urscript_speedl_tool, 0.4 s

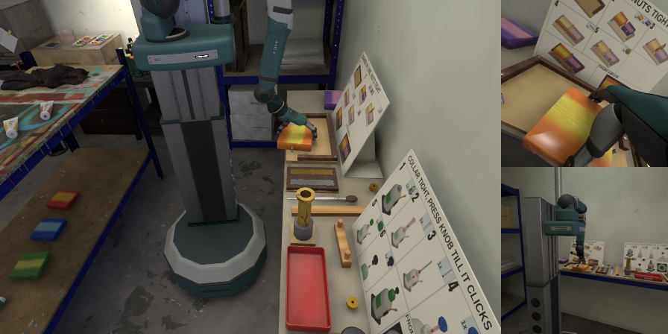R 141 692 1024, 4 98 18, 97 1 -25, 96, tips 16 -24 116, 21 117 118, 4 116 119. Base. Camera 735, -4 64 77, 100 6 0

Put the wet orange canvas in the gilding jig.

speedl(in_tool([0.030, 0.058, 0.005, 0.01, -0.08, -0.16]), a=5)
rq_move(0)
set_thumb([-0.002, -0.006, -0.002])
set_index([0.000, 0.000, 0.000])
set_middle([0.000, -0.005, 0.003])
set_base([0.000, 0.000, 0.000])
